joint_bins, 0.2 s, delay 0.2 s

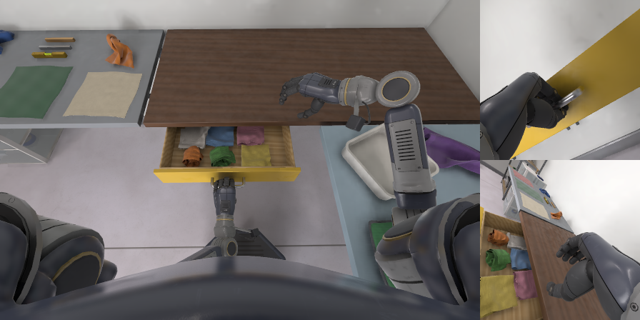R joints 63 42 -60 104 81 -73 -38, 481 -150 982, 21 33 -92, 49 78 39, 50, tips 15 14 124, 21 79 125, 4 80 125, -13 80 122, -28 82 109. L joints -13 -16 -36 60 50 68 -42, 360 36 703, 84 1 -55, -55 0 -84, 0, tips 13 -43 123, 21 -48 125, 4 -48 122, -12 -46 120, -27 -56 108. Torso joints 573. Base. Head 0 63. Camera 94 -1 1413, 45 0 -89, 0 -100 0

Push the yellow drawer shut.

128 128 128 128 128 128 128 133 128 128 128 128 128 128 128 128 128 128 128 128 128 128 128 128 128 128 128 128 128 128 0 128 128 128 128 128 128 128 128 128 128 128 128 128 128 128 128 135 128 128 128 128
